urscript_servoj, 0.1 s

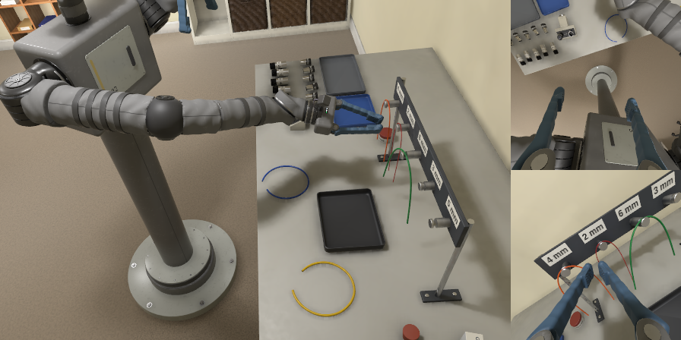R joints 89 -8 -116 57 21 -52 -36, 805 169 1032, 94 29 -19, 21 -92 -34, 11. L joints 130 42 -79 118 -94 135 -143, 303 155 1275, 0 0 -100, 2 -100 0, 124. Camera 969 -689 1752, -39 58 -71, 88 46 -11
servoj([1.5520, -0.1362, -2.0211, 0.9917, 0.3581, -0.9065, -0.6238]) # right
rq_move(232) # right
servoj([2.2775, 0.7406, -1.3826, 2.0601, -1.6406, 2.3514, -2.5020]) # left
rq_move(0) # left

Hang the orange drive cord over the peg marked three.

servoj([1.5482, -0.1433, -1.9497, 1.0987, 0.3994, -0.9927, -0.5756]) # right
servoj([2.2780, 0.7411, -1.3834, 2.0603, -1.6412, 2.3523, -2.5033]) # left
